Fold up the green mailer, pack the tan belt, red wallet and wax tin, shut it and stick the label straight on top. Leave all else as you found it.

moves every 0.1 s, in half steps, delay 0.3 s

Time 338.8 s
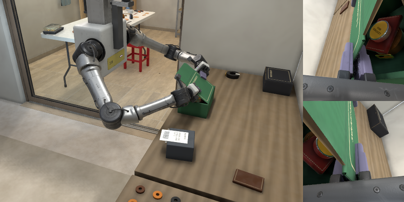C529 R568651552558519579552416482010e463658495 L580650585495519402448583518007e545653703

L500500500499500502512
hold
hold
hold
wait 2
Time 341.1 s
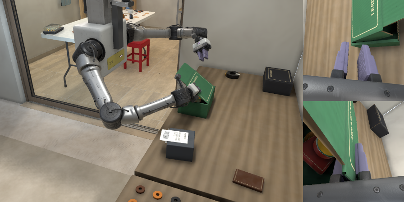C529 R568651552558519579552416482010e463658495 L582626603508563422430559540019e551618713

L471504448534486512540e516450415
L471504450535486510540
R500504500502502501500 L469504449535486510540
L469502449535484510533
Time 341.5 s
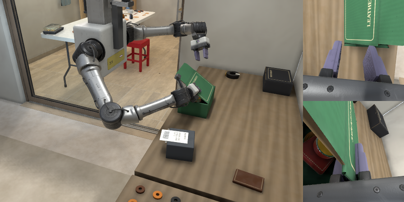C529 R568651552558519579552416482010e463658495 L577624593510581442421542544043e556608697

L471504450535484510500
L471508448535484510500
L473510449534486512500
L474514453532486511500
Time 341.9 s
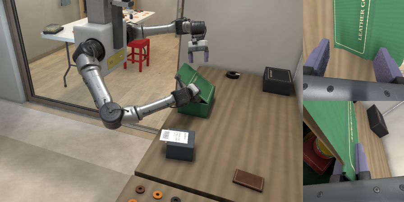C529 R568651552558519579552416482010e463658495 L571625582509593465414525544079e558599678

L477516461529488508500
L482516471521490505500
L493510485511494504500
hold
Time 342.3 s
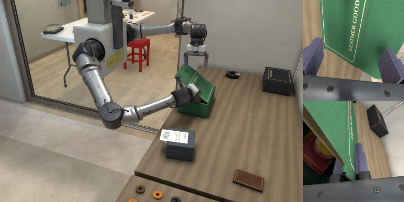C529 R568651552559519579552416482010e463658495 L565627571503599490408507538094e555594656

L500500500
hold
hold
L482512509500510500500e504500514
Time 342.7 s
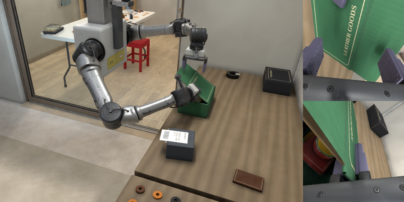C529 R568651552559519579552416482010e463658495 L563629567500600500406500534094e553594647

L465524516500520500500e507504522
L455530521500526500500
L460528518500524500500
L470532513500516500500
